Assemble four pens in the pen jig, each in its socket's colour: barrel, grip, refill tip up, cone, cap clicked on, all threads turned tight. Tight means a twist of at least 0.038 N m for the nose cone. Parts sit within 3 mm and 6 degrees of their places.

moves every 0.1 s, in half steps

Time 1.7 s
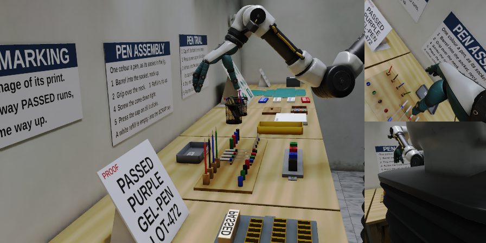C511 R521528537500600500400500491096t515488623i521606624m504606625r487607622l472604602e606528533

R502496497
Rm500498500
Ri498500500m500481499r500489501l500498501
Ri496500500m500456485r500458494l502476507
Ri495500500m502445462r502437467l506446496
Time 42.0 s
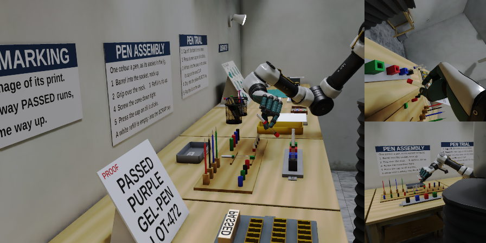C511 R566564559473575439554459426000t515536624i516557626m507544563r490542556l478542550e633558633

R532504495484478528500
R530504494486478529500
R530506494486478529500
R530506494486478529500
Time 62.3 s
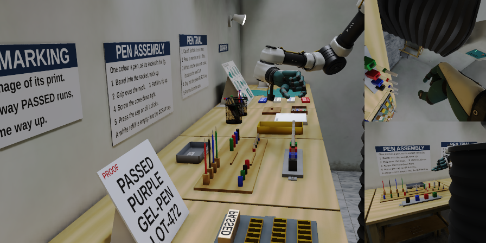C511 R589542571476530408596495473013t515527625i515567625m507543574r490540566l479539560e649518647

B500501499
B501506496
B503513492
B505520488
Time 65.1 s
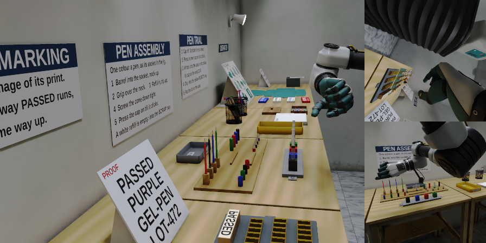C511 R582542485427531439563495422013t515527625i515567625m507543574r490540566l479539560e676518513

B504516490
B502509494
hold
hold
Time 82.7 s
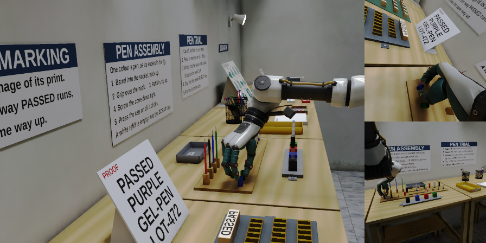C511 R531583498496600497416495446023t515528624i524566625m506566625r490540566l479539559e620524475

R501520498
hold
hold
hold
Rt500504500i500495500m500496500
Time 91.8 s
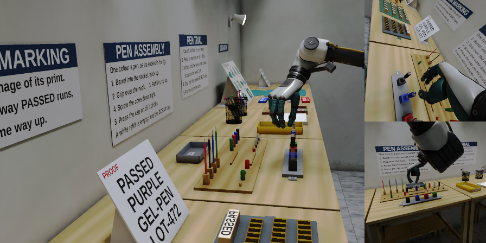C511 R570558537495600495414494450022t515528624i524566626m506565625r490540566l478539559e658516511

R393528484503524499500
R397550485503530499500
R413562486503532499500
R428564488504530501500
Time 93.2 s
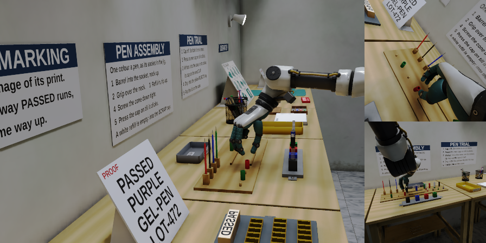C511 R542577533495600499403495477022t515528624i524566626m506565625r490540566l478539559e630521493

R502514497
R501532498500502500500
R501540498
R499534497
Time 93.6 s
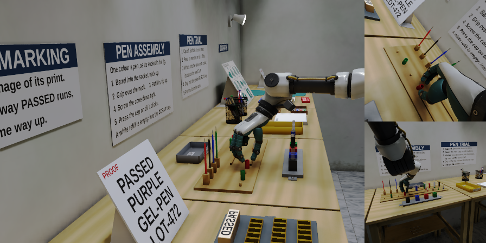C511 R542584534495600498403495478022t515528624i524566626m506565625r490540566l478539559e628521493

R501520496
R502504497502500501500
hold
hold
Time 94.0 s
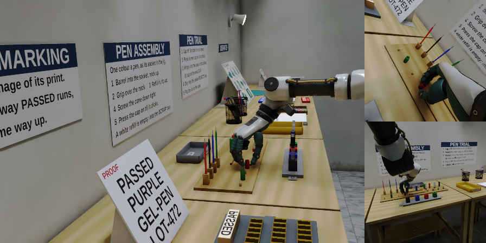C511 R542586534494600499403494478022t515528624i524566626m506565625r490540566l478539559e628520493

hold
Rt500505500i500494500m500495500
hold
Ri500494500m500495500
Rt500504500i500494500m500495500
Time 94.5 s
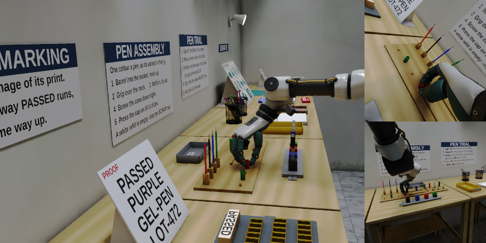C511 R542586534495600499403494478013t515533624i524560626m506561626r490540566l478539559e628520493

Rt500504500i500494500m500495500
Rt500504500i500494500m500494500
Rt500499500i499498500m500494500
Rt500502499i499497499m500499499
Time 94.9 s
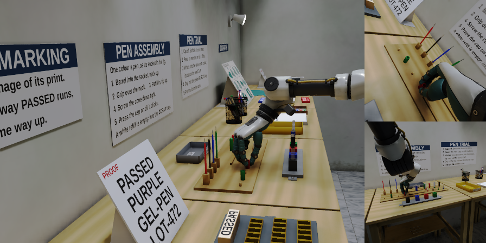C511 R542586534494600499403494478006t515534625i524555626m506555626r490540566l478539559e628520493

Rt501507498i499496498m500499498r500500499
Rt501512497i499494498m500497498r500500497l501500498
Rt501514496i499493498m500495498
Rt501512496r500500497l501500497
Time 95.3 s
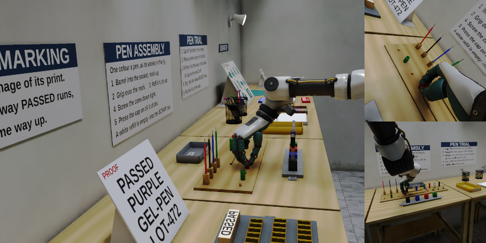C511 R542586534494600499403494478004t515536624i524555626m506555625r490540564l479539558e628520493

R501490496i498492497m500495497r500500497
R501480496l500500498
R501470498r500500497l500500498
R503466499
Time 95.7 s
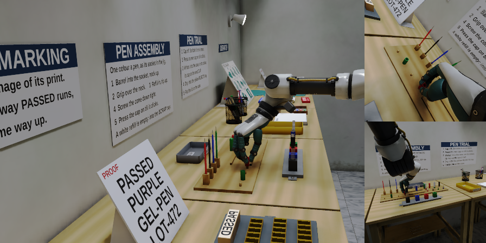C511 R542583533494600499403494478003t514536624i525554626m506555625r491540561l479539555e629521493

R501472498r500500497l500501498
hold
R499492497t503511496r499501498l500501498
hold
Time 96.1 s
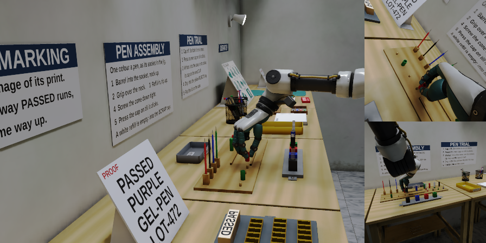C511 R542580534495600499403495478003t514536624i525554626m506555625r491540558l479540553e630521493

hold
R512482501m500496498r500501499l500501499
R524464507
R541444518
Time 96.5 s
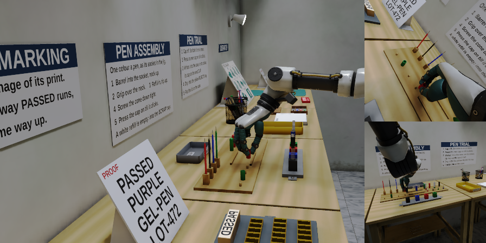C511 R544577534494600499403494478003t515536624i525555626m506555625r490541557l478541552e633522494

R551430522498500499500t502511497r500501499
R557420523
R558416524
R562418527497498501500
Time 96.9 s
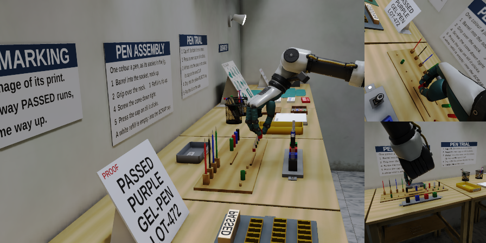C511 R554564539495600499403495478004t515536624i525555626m506555625r490542556l478542551e645521502

R565424529
R573438532496500499500
R580454534496500499500
R587474539496500499500
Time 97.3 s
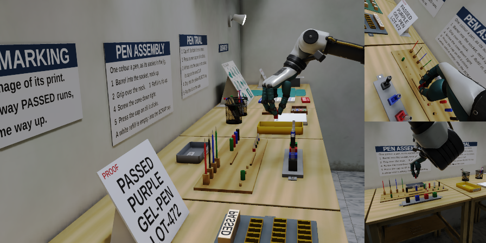C511 R570549547495600497403494477004t515536624i525555626m506555625r490542556l478542551e663512515

R585490538496500499500
R565504529496500499500
R541510518
R517508507
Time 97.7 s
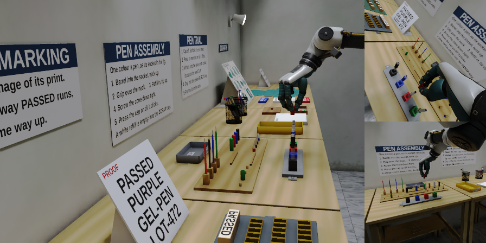C511 R583550554495600494403494477004t515536624i525555626m506555625r490542556l478542551e677501523

hold
hold
hold
hold
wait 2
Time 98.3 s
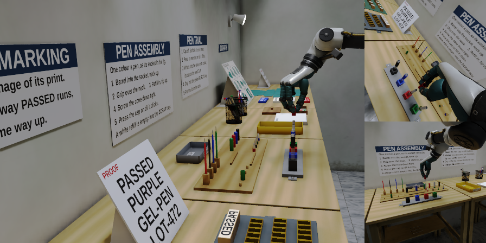C511 R584550554495600494403494477004t515536624i525555626m506555625r490542556l478542551e677500523

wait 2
Rt503512496i498492497m499497499r500501500
R499504497
R499518497498500499500
R499528497
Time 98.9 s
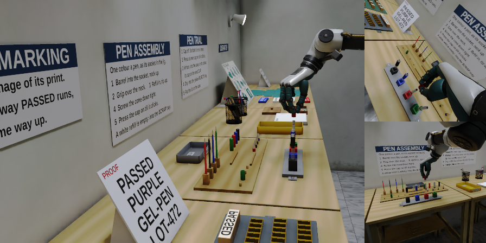C511 R584552554495600494403494477003t515537624i525555626m506555625r490543556l478542551e677502522

R498530499499500497500
R500526500
R501520498
R501512496
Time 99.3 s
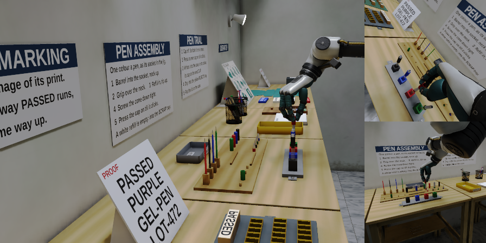C511 R584558554497600493403495477003t515537624i525555626m506555625r490543556l478542551e674506520

hold
R501500498
hold
hold
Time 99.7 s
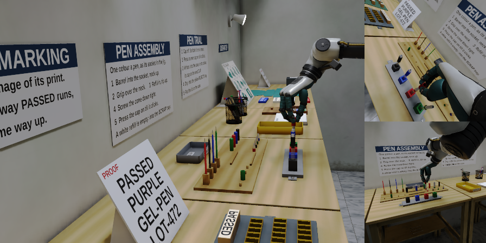C511 R584559554496600493403495477003t515537624i525555626m506555625r490543556l478542551e674506520

R499512497
R499522497t502513496i497490496m500496499
R499530497t502514496
R501534498
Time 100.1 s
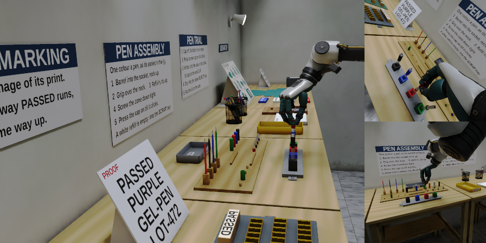C511 R584561554496600493403495477002t515537624i525554626m506554625r490543556l478542551e672508518

R501536498
R501534496t504513495
R501524496i497490496
hold
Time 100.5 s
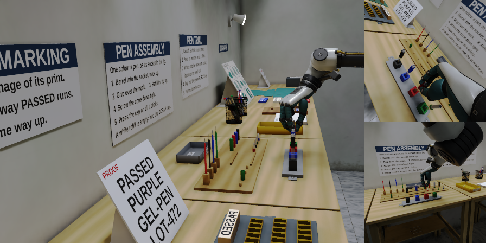C511 R584567554496600493403495477002t515537624i525555626m506554625r490543556l478542551e671510517

R499502497
R501498498
R501498498
hold
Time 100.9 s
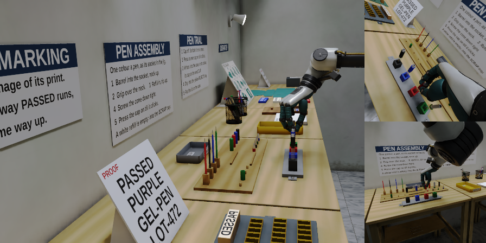C511 R584567554496600493403495477002t515537624i525554626m506554625r490543556l478542551e671510517

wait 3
Rt502507498i498494498m500498499
Rt499500500i500499500m500499500
Rt500498500i500502500m500502500
Rt500496500i500504500m500505500
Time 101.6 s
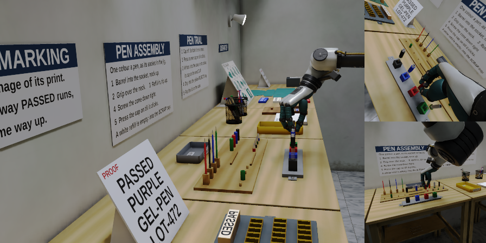C511 R584567554496600493403495478005t515535624i525555626m506554625r490543556l478542551e671510517

Rt501491500i499509499m500512500r500499502l500499501
R499498497t500491500i500513499m500512500r500498504l500498504
Rt500496500i499508499m501507500r500499503l500499503
Ri499502500m501501500r500499506l501499506
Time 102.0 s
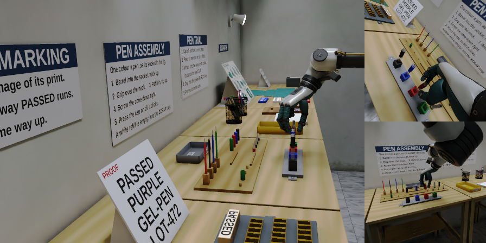C511 R584567554497600493403495478025t515527624i525567625m506566625r490541559l478540554e671510516

R499486497r500499505
R499468497r500499505l501499504
R491452489
R473448472
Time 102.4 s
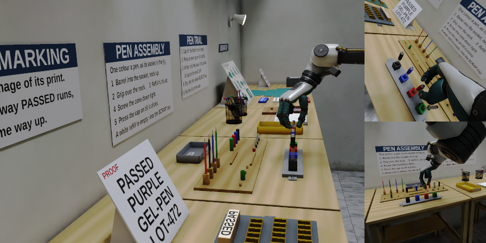C511 R583562554497600493403495477022t515528624i524565625m507565625r490540565l479539559e672508518

R450460452r500500501
R431480437502500501500
R421496431
R421504428
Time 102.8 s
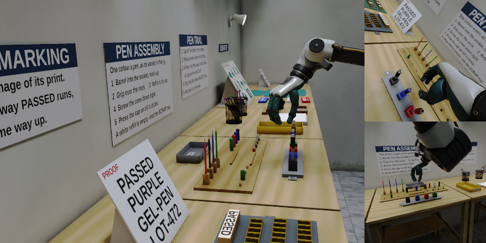C511 R571558542496600494403495477022t515528624i524565625m507565625r490540566l479539559e664516512

R421508428503500499500
R422514429
R424522430503500502500
R426532431503500502500
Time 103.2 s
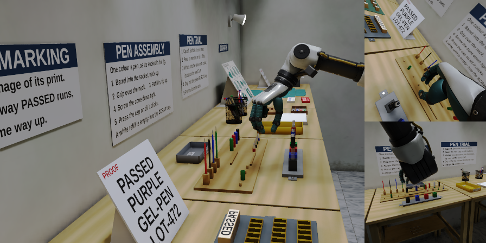C511 R557560530496600495403495477022t515528624i524565625m507565625r490540566l479539559e647525497

R429538434
R431542435504500501500
R436544438
R443544445
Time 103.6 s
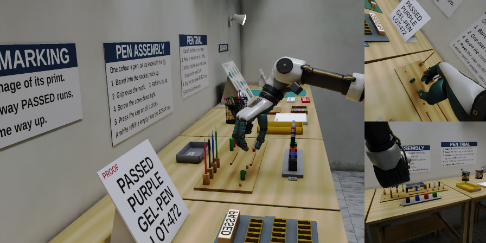C511 R542569516496600497403495477022t515528624i524565625m507565625r490540566l479539559e633528482

R459536461503500502500
R480526480
R496516492
hold
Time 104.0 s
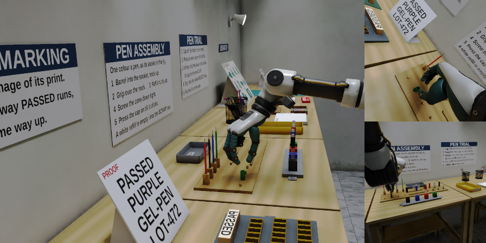C511 R535577509495600498403495477022t515528624i524565625m507565625r490540566l479539559e628528477

hold
hold
hold
hold
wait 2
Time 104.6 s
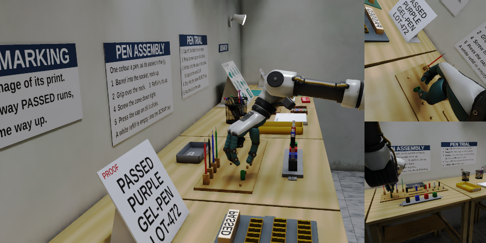C511 R535577509495600498403495477022t515528624i524565625m507565625r490540566l479539559e628528477

R503514499
R503530499
R502540497
R501534496
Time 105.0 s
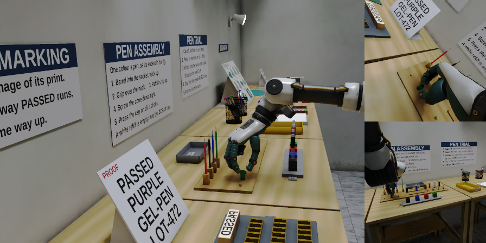C511 R535583510495600498403495477022t515528624i524565625m507565625r490540566l479539559e628528477

R501520498
R501504498
hold
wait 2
Rt500504500i500496500m500495500
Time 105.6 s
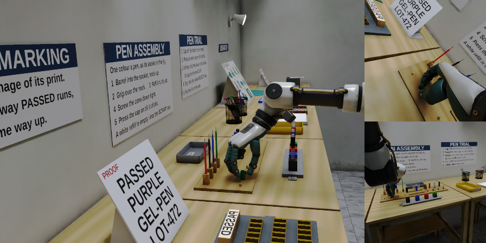C511 R535586509495600498403495477022t515528624i524565625m507565625r490540566l479539559e628528477

hold
Ri500495500m500495500
Rt500503500i500495500m500495500
Rt500503500i500495500m500495500
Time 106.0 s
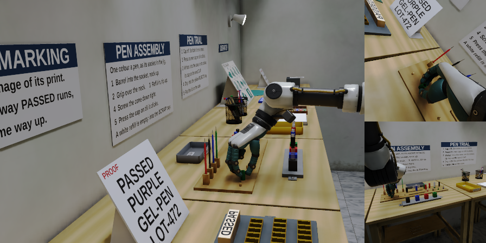C511 R535586509495600498403495477013t515532624i524560625m507559625r490540566l479539559e628528477

Ri500495500m500495500
Rt500503500i500495500m500495500
Rt500499500i500495500m500499500
Rt500501500i500499500m500498499
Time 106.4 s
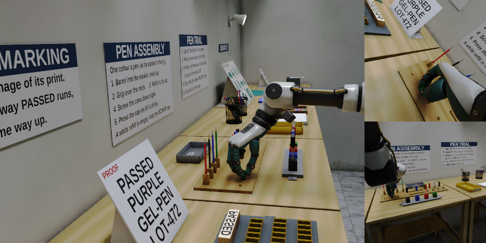C511 R535586509495600498403494477007t515533624i524555626m507555626r490540566l479539559e627528477

Rt500505499i499498499m499497498r500500499
Rt501510497i499497498m499495497r500500497l500500498
Rt501508497m499496498l501500497
R501490498t501508498i499496499m500495499r500500497
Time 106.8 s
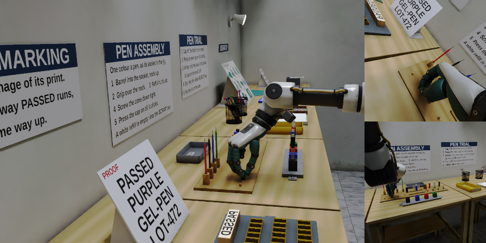C511 R535586509495600498403495477005t515535624i524555625m506555625r490540564l479539558e628528477

R501480498r500500497l501501497
R501470498t500507498m500495498
R501466498r500500497l500500498
R501472498i499496498r500500497l500500498
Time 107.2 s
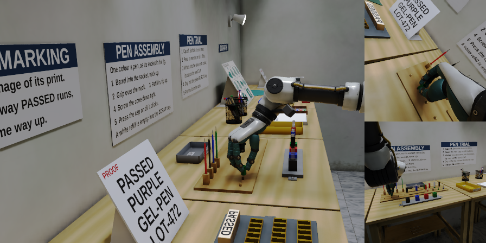C511 R535582510495600499403495477005t516535624i524555626m506554626r491540561l479540555e628528477

R501484498
hold
R501496496m500497499r499501499l500501499
hold
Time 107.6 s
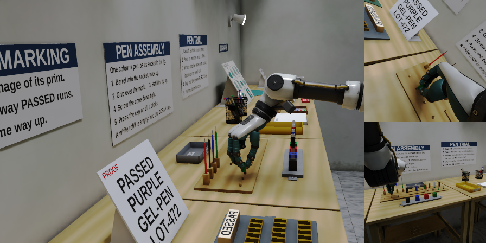C511 R535580510495600499403495477005t516534624i524554625m506554625r491540558l479540553e628528477

R503494499
R512484511t499508498m500496498r500501499l500501499
R525470524
R540454541
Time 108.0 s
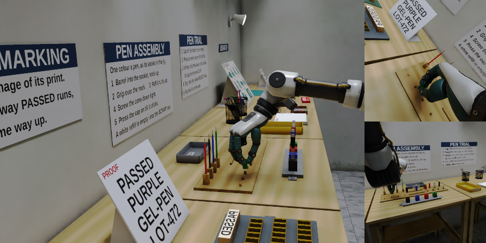C511 R537577512495600499403495477005t515534624i524554625m506554626r490541557l478541552e631528479

R553440554t500508498r500501499
R562432563501500498500
R563430564
R562432563t500510497i499496499m499495498r499501499
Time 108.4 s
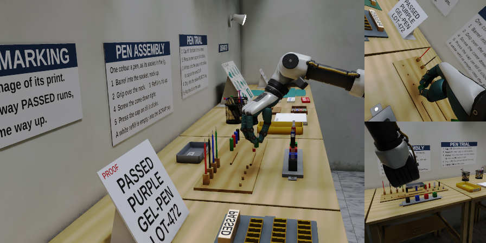C511 R547566523495600499403495477005t515534624i524554625m507554626r490542557l478541552e641527491

R561432564t500509498l500500499
R562436565t500510497
R566442568t500507498
R569454573
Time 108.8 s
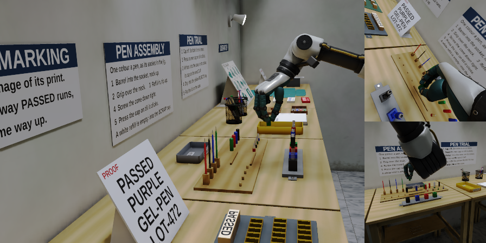C511 R561552539495600499403495477004t515535624i524555626m506554626r489543556l478542551e654519507

R573466575
R575480579m500496498
R577490580499500497500
R575498579
